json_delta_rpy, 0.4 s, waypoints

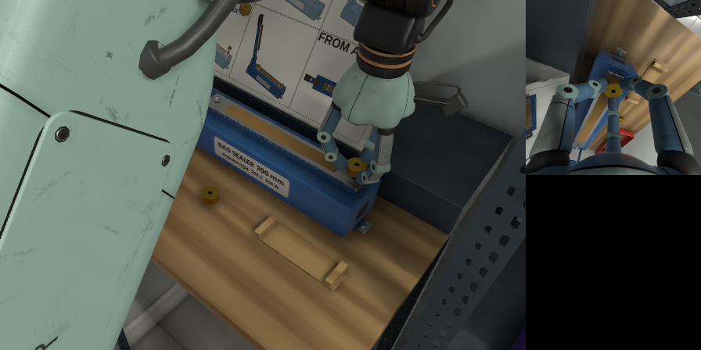R 518 -153 106, -1 0 -100, -88 47 0, 22, tips 0 -19 146, 16 9 146, -17 9 146. Base. Camera 48 -141 517, 70 17 -70, 28 -96 4

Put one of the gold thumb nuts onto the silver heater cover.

{"arm": {"position": {"x": 0.2, "y": -0.1, "z": -5.3}, "grip": 0.05, "thumb": {"thumb_x": 0.0, "thumb_y": 11.1, "thumb_z": -4.7}, "index": {"index_x": -13.7, "index_y": -7.4, "index_z": -7.0}, "middle": {"middle_x": 13.0, "middle_y": -7.0, "middle_z": -6.7}}, "base": {"forward": -0.1, "left": 0.1, "turn_left": 0.0}}
